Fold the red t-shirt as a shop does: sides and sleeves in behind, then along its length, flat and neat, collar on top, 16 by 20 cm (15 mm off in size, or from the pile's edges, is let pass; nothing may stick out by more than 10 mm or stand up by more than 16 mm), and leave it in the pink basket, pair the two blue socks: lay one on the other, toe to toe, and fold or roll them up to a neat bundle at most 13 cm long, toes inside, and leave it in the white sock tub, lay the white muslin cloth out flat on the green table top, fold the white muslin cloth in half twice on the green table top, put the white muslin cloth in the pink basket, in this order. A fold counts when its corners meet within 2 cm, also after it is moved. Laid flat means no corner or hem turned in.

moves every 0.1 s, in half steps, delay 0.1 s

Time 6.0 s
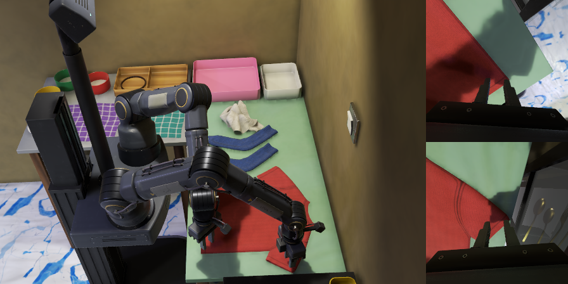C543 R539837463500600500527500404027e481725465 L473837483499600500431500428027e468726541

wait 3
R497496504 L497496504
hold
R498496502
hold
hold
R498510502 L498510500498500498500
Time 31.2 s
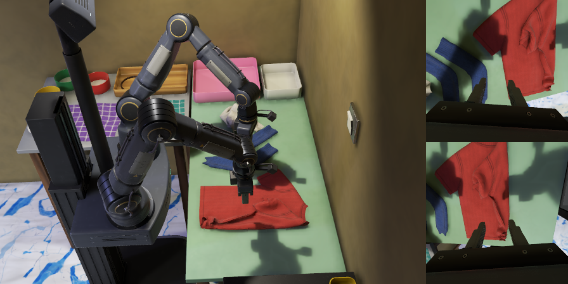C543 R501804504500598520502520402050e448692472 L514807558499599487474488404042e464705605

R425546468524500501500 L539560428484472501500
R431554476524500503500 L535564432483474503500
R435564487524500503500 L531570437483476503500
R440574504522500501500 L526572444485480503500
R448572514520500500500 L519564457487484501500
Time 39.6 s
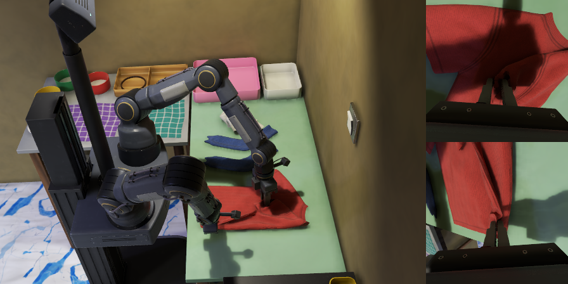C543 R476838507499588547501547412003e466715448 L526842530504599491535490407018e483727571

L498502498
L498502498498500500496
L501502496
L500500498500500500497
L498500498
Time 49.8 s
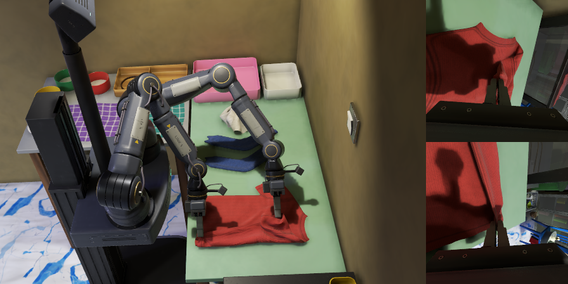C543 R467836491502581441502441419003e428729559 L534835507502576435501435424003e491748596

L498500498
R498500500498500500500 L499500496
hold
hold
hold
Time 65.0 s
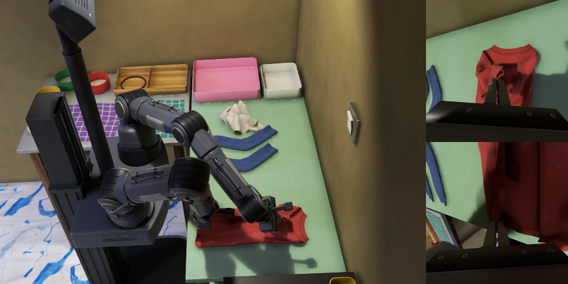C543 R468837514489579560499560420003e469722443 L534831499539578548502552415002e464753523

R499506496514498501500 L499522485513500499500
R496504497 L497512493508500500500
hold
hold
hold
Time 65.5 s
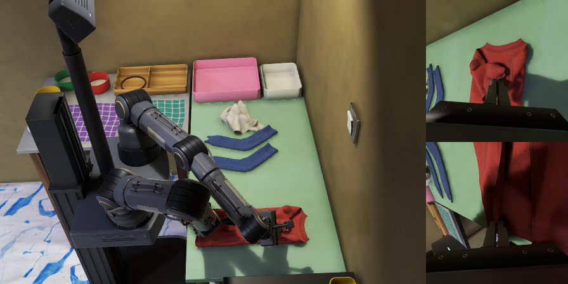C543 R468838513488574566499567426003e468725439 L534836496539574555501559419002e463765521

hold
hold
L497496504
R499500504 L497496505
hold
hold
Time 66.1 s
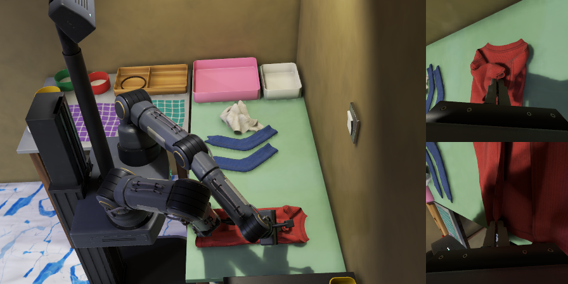C543 R468838513487574566499567426003e468726439 L534835497539574555501559419002e463764521

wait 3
R497500504 L498502502
R497502504
L497502504
R500500502 L497500504
R500500502 L497502504
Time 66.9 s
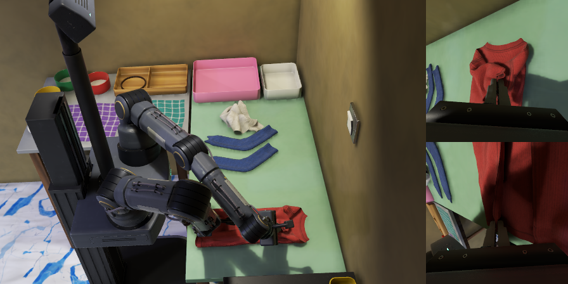C543 R468839513488574566499567426003e469726439 L534836497539574555501559419002e463765521

L498502502
R498500502
R498500502 L498500502
R498500502500500500513 L498500502500500500516
L498502502
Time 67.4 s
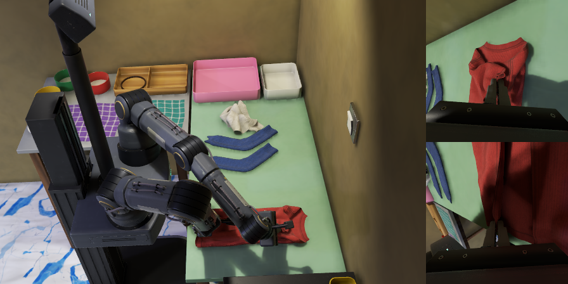C543 R468839513488574566499567426003e469727439 L534837496539574555501559419002e463766521

R498498500e503496507
L498500502
hold
hold
hold
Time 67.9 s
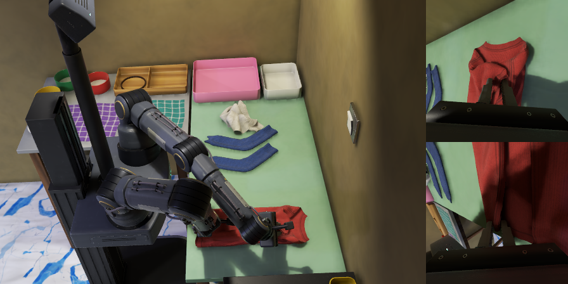C543 R468839513487574566499567426016e469726439 L534837496539574555501559419018e463767521

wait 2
R499498487 L492494488492500498500
R499498473498500500503 L487490475486500499504
R501494464496500497503 L482484470482500500500
R504488460491502494509 L481478474477498503508
R508474459484504490500 L483464484476496507500
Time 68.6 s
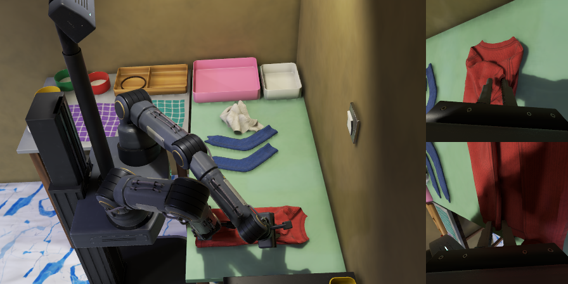C543 R468839507489575565500566424025e465722438 L531836491539579547501551414018e463758521

R510462463476506489505 L485454495475494511510
R511454466472504486500 L487450503477496512500
R513454468472500488500 L490452508479498512500
R515454466475494491500 L493456513483500515500
R517454469477488493505 L492458519485502515505e522448550
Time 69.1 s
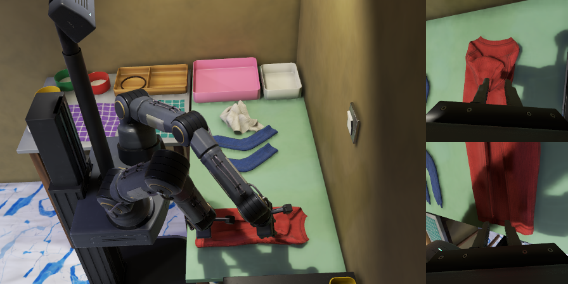C543 R471828497498588548504548412030e453701451 L529824490530590531500533406031e466739529

R519454469478486496500 L490460531485504513500e521442557
R520454471478486496500 L488458540485506513500e515436558
R523454470476486495500 L486458550487506516500e511436566
R522454472476486497504 L484460558487504516504e512440572
R524454472476486497500 L484462568487504514500e510442582
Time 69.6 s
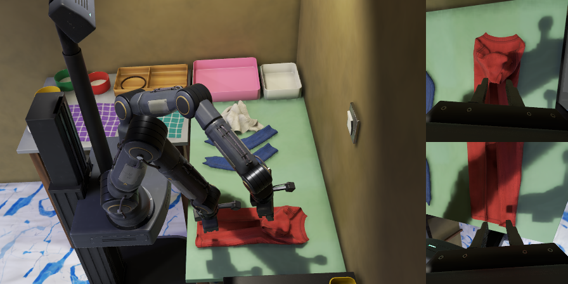C543 R477817489498596529517529406039e441691464 L526814499518597518493520402040e469723545

R526454475478486496500 L482462576487504514500
R528452475478486496500 L482462586487506514500
R528454475478486496505 L481466590487506514504
R527456479478486496500 L483468592487504514500
R526460483480488496500 L484472589489504514500
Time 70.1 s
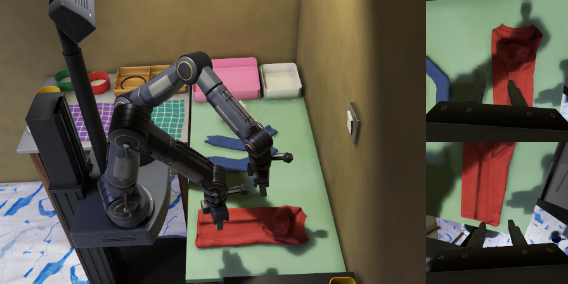C543 R484805482499599510529510405044e433687467 L522805520507600506487507401044e469709569

R523464486484490497500 L488476577492504511500
R517474489488492498500 L490484559492502509500
R507486493 L493490533
L497496514
R498498500
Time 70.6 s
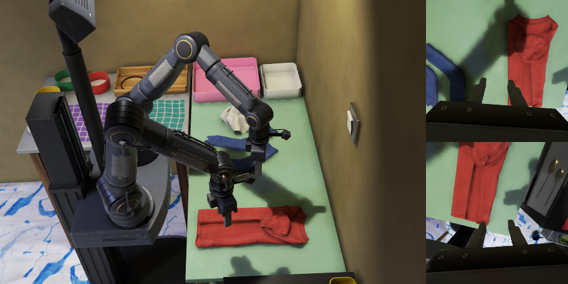C543 R489798479500600500536500407044e432687468 L520801535500600499484499401044e468705581

hold
hold
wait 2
L500500500
hold
hold
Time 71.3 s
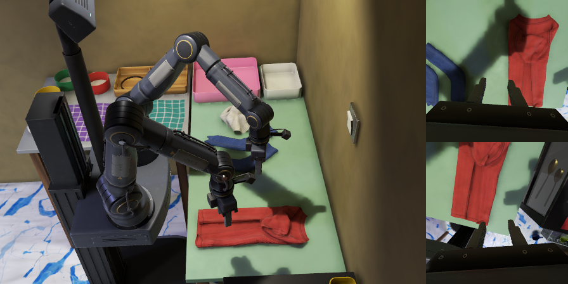C543 R489798479500600500536500407044e432687468 L520801535500600499484499401044e468706581

hold
R509500504500494500500 L504498499500508500500
R524500505502486500500 L511498496498516500500
R540502506502478500500 L520502492496524499500
R552504507502472500500 L526504491496530499500
R560506506502468498500 L531508488496536499500
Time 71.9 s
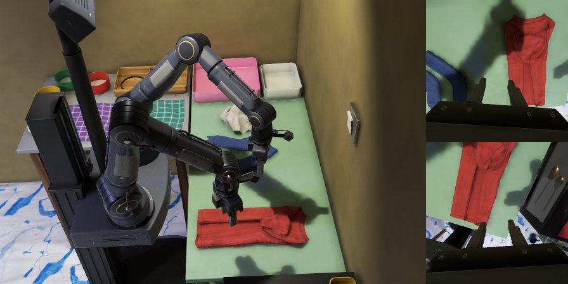C543 R495799480500600501546501411044e438688470 L523802534500600498472498404044e471709581

R562510507504468499500 L531510488496538499500
R564514507504466499500 L531514486496540497500
R564516507504466499497 L533516486496542497497
R564518507504466499500 L533518486496540499500
R562520509504466499500 L531520486494540499500
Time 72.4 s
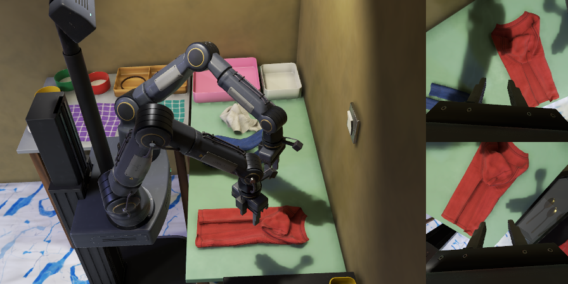C543 R512803481499600504570504429044e453695471 L532805530500600495440496420044e478717580

R563524509504464499500 L532524484494540499500
R562526507504466499500 L532526484494540499500
R562530507502466498500 L532528484496540497500
R562532507502466498500 L532528484496540497500
R562532509504466501500 L532532484496540499500
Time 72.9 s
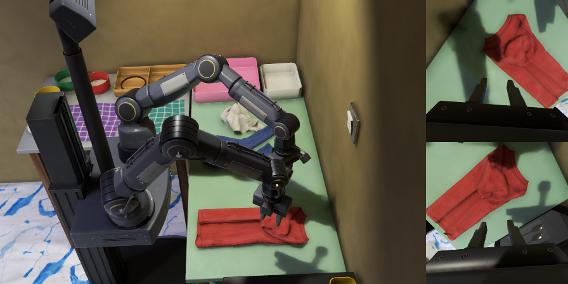C543 R528810483497600507589506455041e468706471 L541812526498600491416493446041e485729577

R562536507504466501500 L532536482494540499500
R560550506502464500500 L532546482494540499500
R558564506502464500500 L530556482496538499500
R556574507502466500500 L528564481496536499500
R550574506502470500500 L526564481496534499500
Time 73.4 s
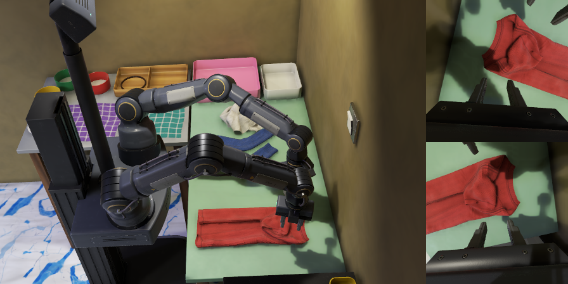C543 R545823484493599509599508485041e483726471 L550824521494599489403492479041e490749569

R538562504502476500500 L521556486496528499500
R528548504502482500500 L514544491498522500500
R514526503500490500500 L507522497
hold
hold
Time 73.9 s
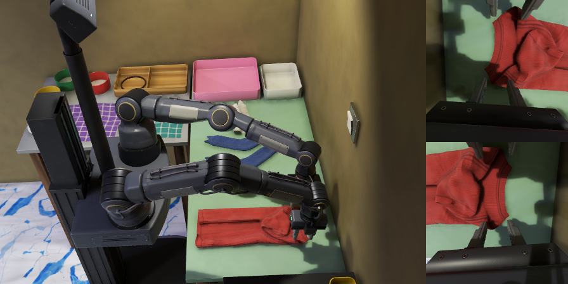C543 R553836485490599509600510502041e490739473 L555836518491599488400491498041e490765560

hold
hold
hold
L493498503
R500496500
hold
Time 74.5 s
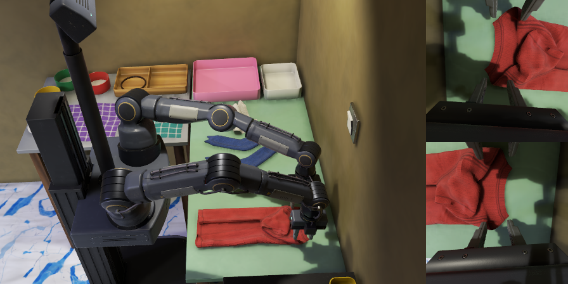C543 R553836485491599508600509502041e490739473 L554835518492599488400491498041e490763561

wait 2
R499498506 L497498505 B500500499
R501498513500498498500 L497498514500498500500 B500500496
R503498523500496500500 L497498524500496500500 B500500491
R506498532500494500500 L500498533500494500500 B500500486
R508498540500492500500 L500498541500494500500 B500500483
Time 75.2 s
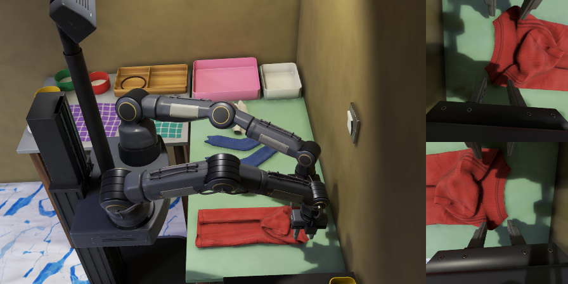C543 R553835486491599509600509502041e489740473 L554835518492599488400491498041e492760563

R511498543500492500500 L500498545500492500500 B500500481
R512498547500492500500 L500498549500492500500 B500500479
R511498546500492500500 L501498547500492500500 B500500479
R510498544500492498500 L500498542500492500500 B500500481
R508498537500494498500 L501498538 B500500484
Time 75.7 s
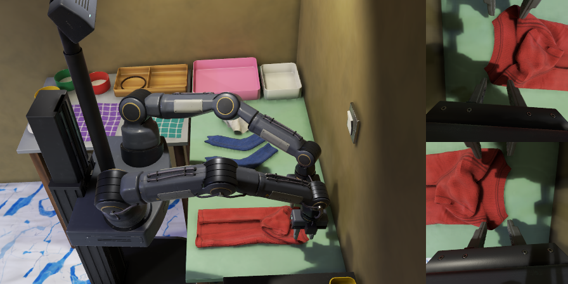C543 R553835486491599509600509502041e487744473 L554835518492599488400491498041e496754567

R505498529500496500500 L499498530500496500500 B500500487
R502498518500496500500 L500498520 B500500491
R501498508 L499498508500498500500
hold
hold
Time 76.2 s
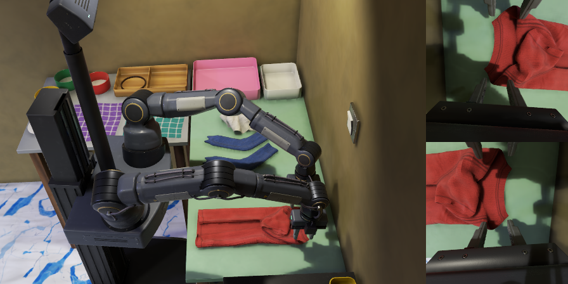C543 R553835485491599509600509502041e486746473 L554835518491599488400491498041e497753567

hold
R498506502 L498506502
R500514502498500502503 L500514502502500502500
R502518500 L502518502504500504500
R502518500498500502506 L502518498504500504503
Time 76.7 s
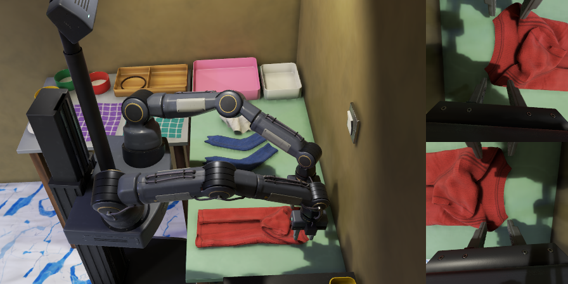C543 R553838486490599508599510502041e487749475 L555838519490599489401490498041e497756565

R500518500 L502518498
R500516502498500500500 L500516500502500502500
R500510502 L500510502
hold
R498498500
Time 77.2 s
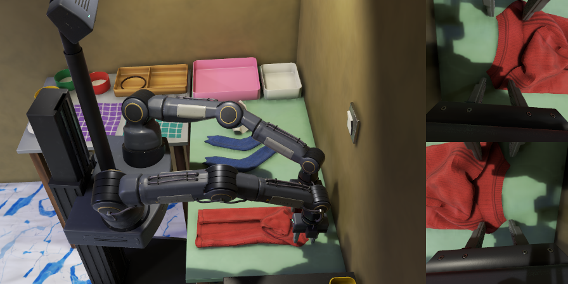C543 R554842486490599507599510502047e488753476 L556841518488599491401488498044e497762562

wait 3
L496500502
R496500502 L496502502
R496502502 L496504502
R498504502 L496504500
R498504500 L496504500
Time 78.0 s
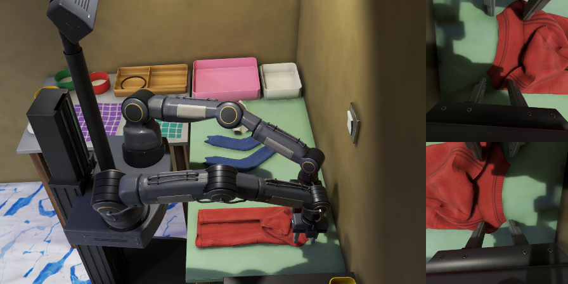C543 R554842486490599507599510502047e488753476 L555842518488599491401488498044e497762562

R496504500 L496506500
R496504500
R498504502
hold
hold
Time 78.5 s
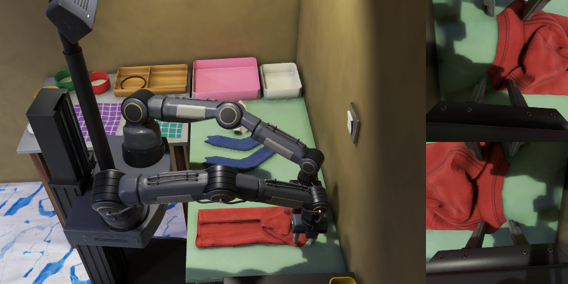C543 R554843486490599507599510502047e488753476 L556842518489599491401488498043e497763562

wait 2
R496504502500500502495 L496506500500500500496
R494504502 L494504500
R492504501500500500491 L492504501500500502492
L490504501
R490502501500500502493 L490502499500502502495
R488502501 L488502499
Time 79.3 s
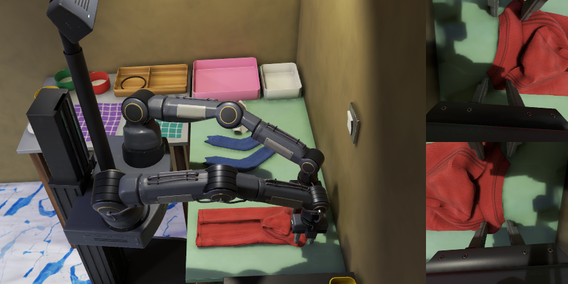C543 R554843486490599506600510502033e487752476 L555843518489599491401488497032e497762562

R490502501500500500497 L488502499500500500494
R490502501 L488504499
R490502499500500500495 L490502501500500502497
R492502499 L490504501
R492502499500500500496 L492504501500500500495
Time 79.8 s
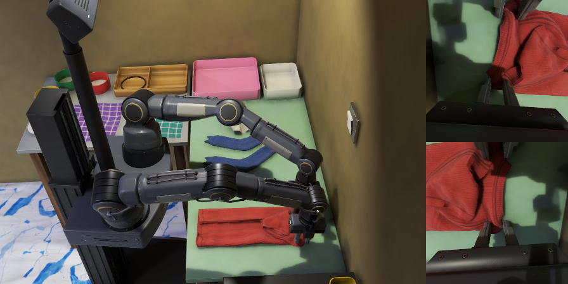C543 R552843486490599506599510502024e487751475 L554843518488599491401488498023e497760563

R492504501 L490504501
R492504501500500500495 L490502501500500500496
R492502501
R492504499500500500496 L494504500500500500496
R492504501 L492504499
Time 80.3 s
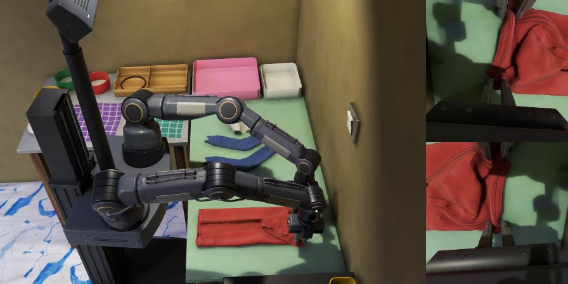C543 R551843486489599506599511502013e487749475 L553843518488599491401488498012e497759564

R492502501500500500496 L492504499500500500497
R492502501 L492504501
R492504499500500500497 L492504501500502500497
R492504499
R492504499 L494504502500500500500
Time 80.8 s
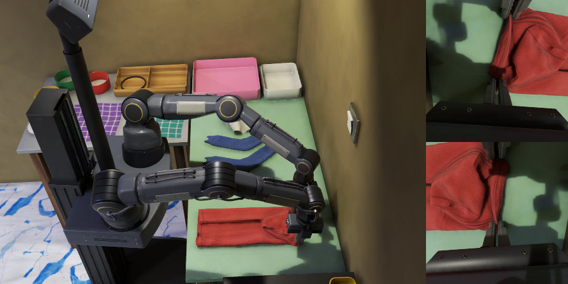C543 R549842486489599506599511502004e486748474 L551842518488599491401488498005e497757565

R492504501 L492504499
R492504501 L492504499
R492502499500500500490 L492504501500500500490
L494504502
R496504500
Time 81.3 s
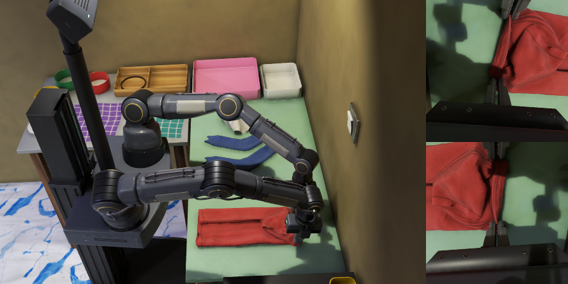C543 R549842486489599506599510502003e486747474 L551842518488599491401488498003e497756566

hold
hold
hold
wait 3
R494490502500500498500 L494490500
R492474501 L492474501500502496500
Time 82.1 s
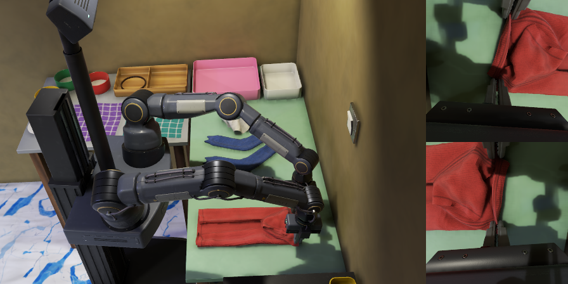C543 R549842486490599506599510502003e486746474 L551842518488599491401488498003e497755566

R486454501502498496500 L488454501500502494500
R480440500502498494500 L482440503501500492500
R470432502501500490500 L472432502501500490500
R462430503499500490500 L462430503501500490500
R452434502499500490500 L452434504501500490500
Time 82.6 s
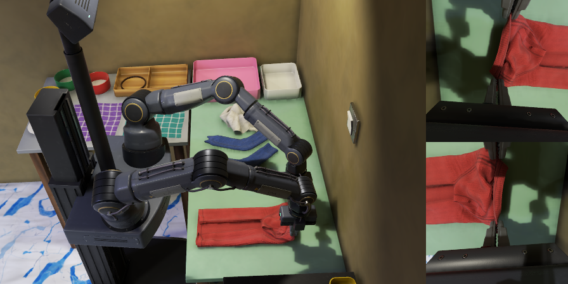C543 R543827486496600507600504502003e478728470 L545827518496600492400496498003e494737572

R446442500501500492500 L446442504499500490500
R438448501501500492500 L438448501499500492500
R434452503501500492500 L434454503501500492500
R430460502501500490500 L429460504501500492500
R426468502501500490500 L425468504501500490500
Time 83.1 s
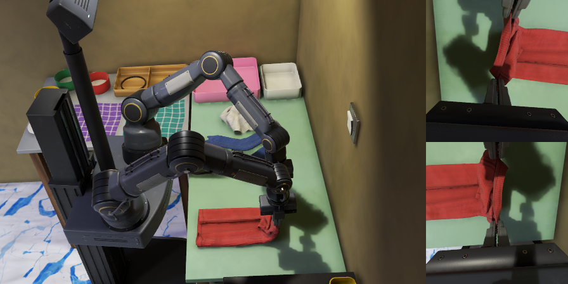C543 R527814486504600508600495502003e463709466 L529815519504600491400504498003e484717577

R424476502501500490500 L423476504501500490500
R424482502501500490500 L421482504501500490500
R420490501499500488500 L419488503501500488500
R419496503499500486500 L417494503501500486500
R419504503499500484500 L419504503499500484500
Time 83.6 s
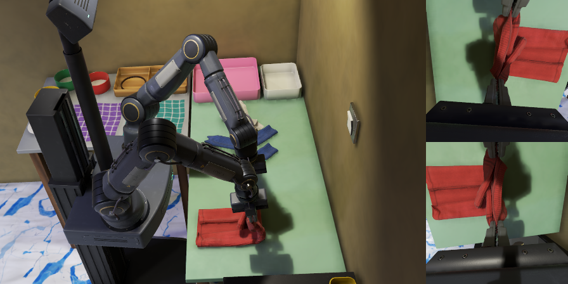C543 R507811487515599508599485502003e447696464 L509811519515599492401515498003e471703578

R422512502501500482500 L419512503499500482500
R424520502499500482500 L423518504501500482500e451470462
R426526502499500482500 L425524504502500480500
R429536504499500482500 L431536504502500480500
R435544505502500480500 L436544503500500480500
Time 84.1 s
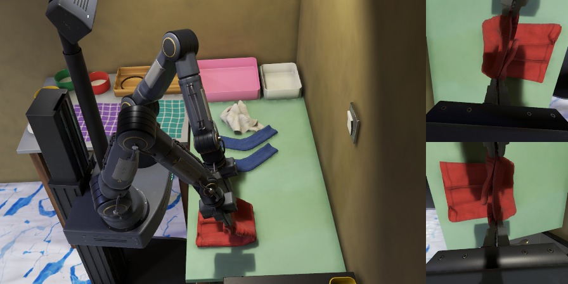C543 R488817487531595508595469502003e438690472 L490816520532595492405531499003e457695565

R448546504501500482500e546516620 L448548502499500482500
R460546503499500482500e565536614 L455548504501500482500e423518381
R470546500499500482500e580558597 L465548505501498484500e463532411
R476554500500500480500 L474554504501498482500
R482556501499500482500 L482556501499500482500
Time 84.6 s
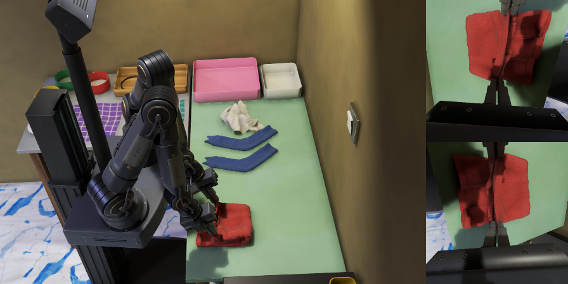C543 R478830488546589508589454502003e456702500 L480829521546589493411546499003e444701539

R488548501499500484500 L488548497497500486500
R494532502501500488500 L492534497497500490500
R496516502 L494516500
hold
hold
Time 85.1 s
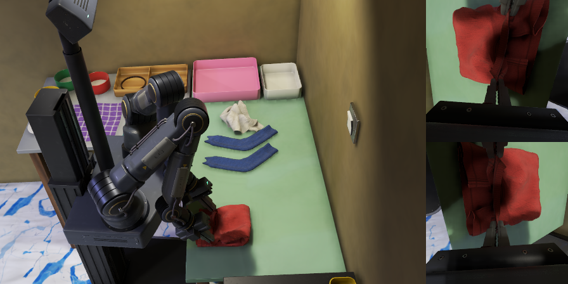C543 R476837487553585508585447502003e469717507 L478837520552585492415552499003e450709532

hold
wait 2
R500500500 L502500500
hold
hold
L500500502
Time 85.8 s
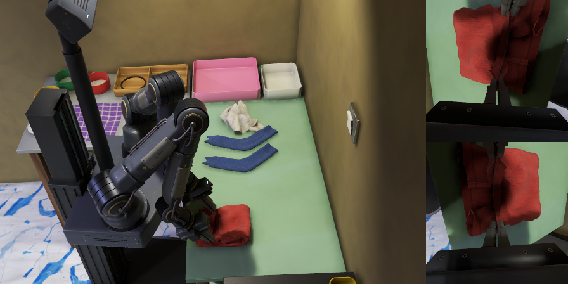C543 R477837487553585508585447502003e469717507 L478837520552585492415552499003e450709532

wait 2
L498500500
R498500502 L498502500
L496502500
R498500502 L496502502
L496502502
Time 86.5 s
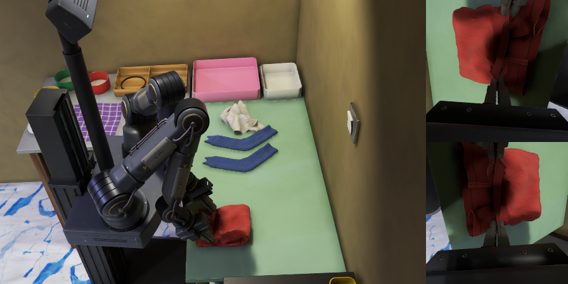C543 R476838488553585508585447502003e469718507 L478837520552585492415552499003e451710532

R496498502500500502500
L496502500500498500500
R496500502500500502510 L496500500500498502510
R496500502500500500505 L496500502500500502505
R496500502500500500515 L498500502500500500515
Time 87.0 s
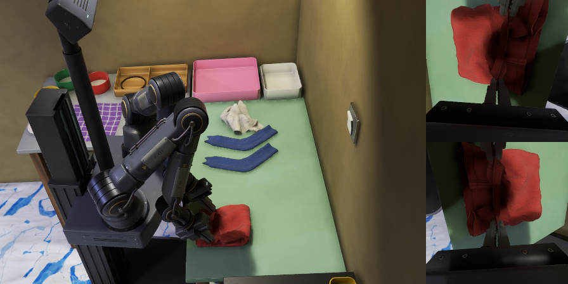C543 R476838488551585508586448502003e469717507 L478838520552585492414552498003e451710532

L496500502
R496498500 L494498500
R496498500
hold
R498500502
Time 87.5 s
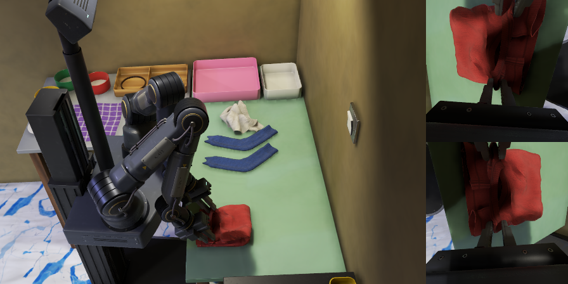C543 R475838488551585508586448502018e469717507 L477838520552585492415552498018e450710531

hold
hold
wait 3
Le492500495
L498500500
hold
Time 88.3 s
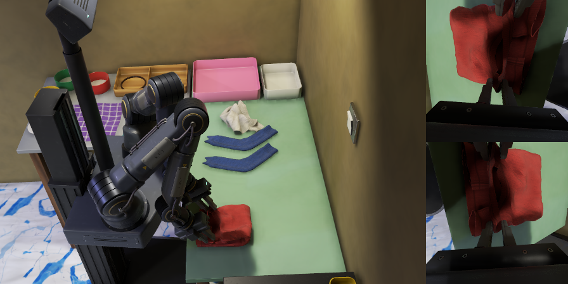C543 R475838488551585508586448502018e469717508 L477838520552585493415552498018e449710531

hold
hold
R486498501500500506500 L486498501500500506500
R472498500499500514500 L474498500501500514500
R464496499498500522500 L464496501500500522500
R462492499500500526503 L460492503500500528503
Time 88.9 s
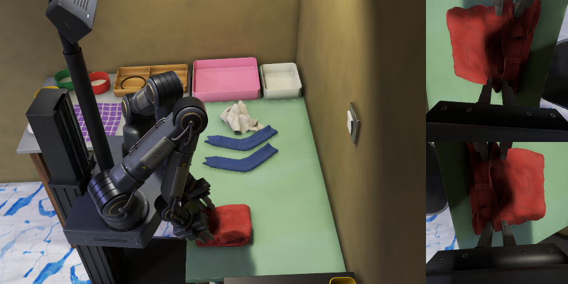C543 R472838488546589508589454502018e466713506 L474838520546588493411546498018e449708533

R470484500500500526503 L467484505500500526500
R478478498500500522503 L478478504500500522500
R484476501498500520503 L484476505501500518500e466470519
R488472499498504520505 L486472501499496518508e491472535
R500464496498512520500 L495464508494486520500
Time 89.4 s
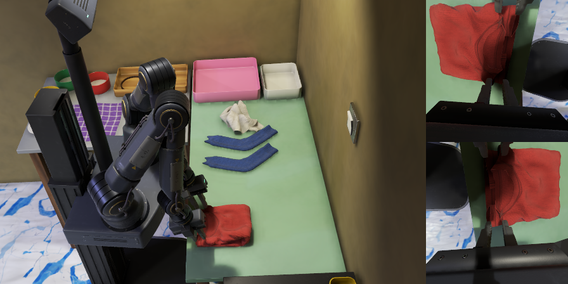C543 R466833487526596508596473502026e453698492 L467833521527596493404527498026e443700540

R513458493498524520506 L505458516494478522506
R523452492496530522500 L518450530494472524500
R529452490496530522506 L523450534494472524506
R535450489496530522500 L529452537494472524500
R535454489496528520506 L529456537496472522506
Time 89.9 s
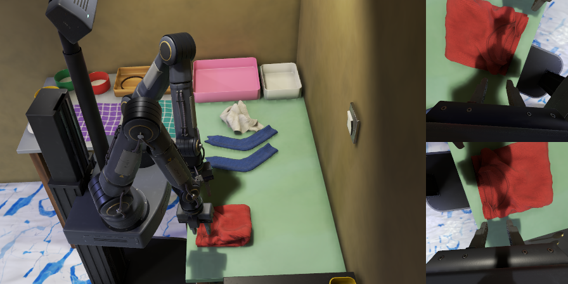C543 R471822485510600502598491480038e439690471 L471821526510599491403507476038e461696575

R535458491499528514500 L529460540499472518500
R535460491499532510507 L528460544503470512507
R535464493500532504500 L528464548507468507500
R537466493500532502506 L528466552510468503506
R537470493500530500500 L527470556510470501500
